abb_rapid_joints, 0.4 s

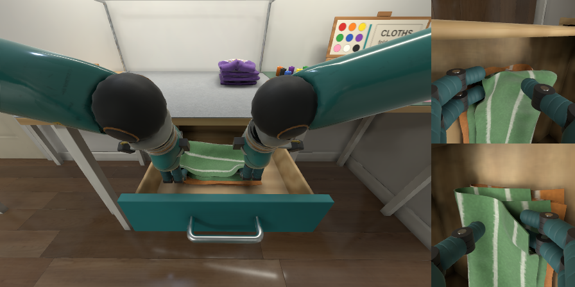R joints 81 43 -89 111 27 -76 -78, 494 -81 710, 55 -1 -83, -83 1 -55, 36, tips 0 -28 146, 12 26 147, -12 24 147. L joints 78 45 -86 115 -156 78 99, 483 90 715, 56 -1 -83, 83 0 56, 37, tips 0 28 145, 12 -26 146, -12 -26 146. Torso joints 426. Base. Head 0 35. Camera 190 0 976, 82 0 -57, 0 -100 0
T_ROB_R: MoveAbsJ [81.3,42.8,-89.1,110.7,26.9,-76.4,-78.4], vmax, fine, tool0;
T_ROB_R: g_MoveTo 35.5;
T_ROB_R: Set_thumb [0.0,-27.8,145.9];
T_ROB_R: Set_index [11.5,25.7,146.7];
T_ROB_R: Set_middle [-11.5,23.9,146.7];
T_ROB_L: MoveAbsJ [77.9,45.2,-86.1,114.6,-155.6,78.2,99.5], vmax, fine, tool0;
T_ROB_L: g_MoveTo 37.0;
T_ROB_L: Set_thumb [0.0,27.8,145.4];
T_ROB_L: Set_index [11.5,-26.4,146.3];
T_ROB_L: Set_middle [-11.5,-26.2,146.3];
Set_torso [425.7];
Set_base [0.0,0.0,0.0];
Set_head [0.0,35.1];

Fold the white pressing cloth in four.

T_ROB_R: MoveAbsJ [81.5,43.0,-89.0,111.8,27.1,-77.2,-78.2], vmax, fine, tool0;
T_ROB_R: g_MoveTo 39.7;
T_ROB_R: Set_thumb [0.0,-28.8,145.9];
T_ROB_R: Set_index [11.5,28.2,147.0];
T_ROB_R: Set_middle [-11.5,27.9,146.7];
T_ROB_L: MoveAbsJ [78.0,45.3,-85.9,115.5,-155.4,78.9,99.6], vmax, fine, tool0;
T_ROB_L: g_MoveTo 40.6;
T_ROB_L: Set_thumb [0.0,29.2,145.3];
T_ROB_L: Set_index [11.5,-29.1,146.2];
T_ROB_L: Set_middle [-11.5,-28.4,146.5];
